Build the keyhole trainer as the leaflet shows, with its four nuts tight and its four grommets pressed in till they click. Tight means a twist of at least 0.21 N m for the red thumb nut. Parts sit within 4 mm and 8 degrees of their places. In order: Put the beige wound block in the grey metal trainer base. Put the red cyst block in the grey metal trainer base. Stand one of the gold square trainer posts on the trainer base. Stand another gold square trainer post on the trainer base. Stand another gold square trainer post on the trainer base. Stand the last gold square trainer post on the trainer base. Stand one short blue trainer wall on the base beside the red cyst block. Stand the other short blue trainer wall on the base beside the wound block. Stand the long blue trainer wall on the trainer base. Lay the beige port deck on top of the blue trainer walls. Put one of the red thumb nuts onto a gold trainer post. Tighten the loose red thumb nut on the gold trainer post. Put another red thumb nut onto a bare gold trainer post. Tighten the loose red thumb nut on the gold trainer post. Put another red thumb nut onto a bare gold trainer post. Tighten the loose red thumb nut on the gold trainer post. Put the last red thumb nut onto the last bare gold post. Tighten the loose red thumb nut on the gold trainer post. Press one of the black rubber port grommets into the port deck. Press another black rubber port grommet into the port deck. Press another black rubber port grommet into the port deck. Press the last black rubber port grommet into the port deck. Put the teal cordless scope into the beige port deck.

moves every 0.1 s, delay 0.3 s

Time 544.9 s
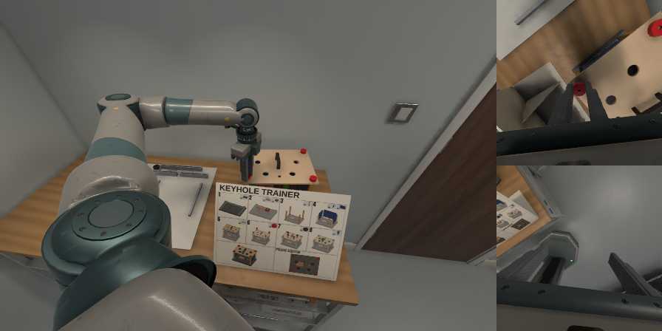C541 R616556259500600500567500426128e638504178 L500633389500600500551500586025e416560376 E547541

hold
L500502498
L500504498500504500500
L500504499500523500500
L500502499500544500500
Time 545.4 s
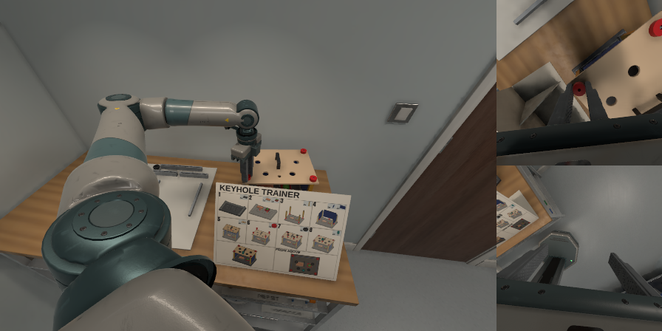C541 R616556259500600500567500426128e638504178 L500634389500600500551500586025e416560376 E547541

L500500499500561500500
L500500498500570500500e501498501
L500500498500573500500
L500500499500574500500
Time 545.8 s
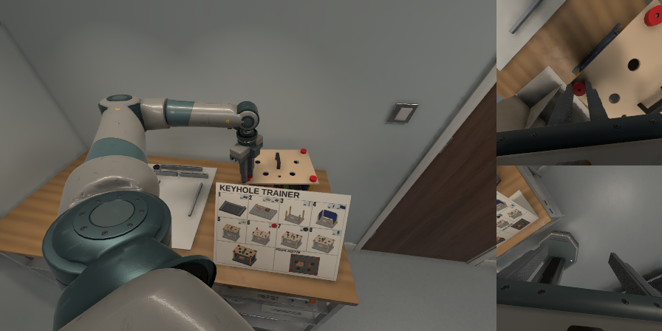C541 R616556259500600500567500426128e638504178 L500635389500600500573500568025e416561376 E547541

L499500499500574500500
L499500499500574500500
L499500499500574500500
L499500499500574500500
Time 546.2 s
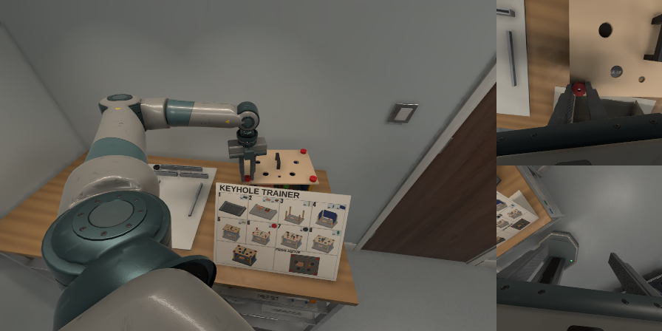C541 R616557259500600500567500426128e638504178 L500635389500600500600500496025e416560376 E547541

L499500499500574500500e502499501
L499500499500574500500
L499500499500574500500
L500500499500574500500
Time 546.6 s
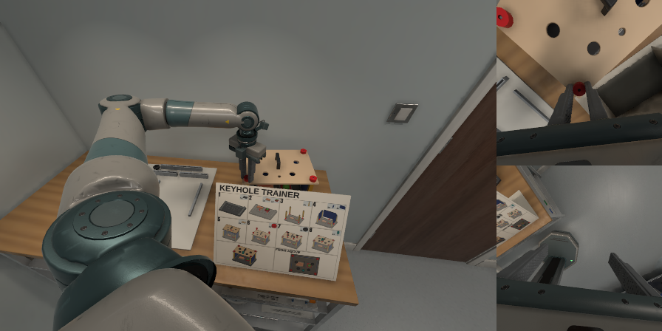C541 R616557259500600500567500426128e638504178 L500635389500600500565500424025e416561376 E547541

L499500499500574500500
L499500499500574500500e504497502
L499500499500574500500
L500500499500574500500
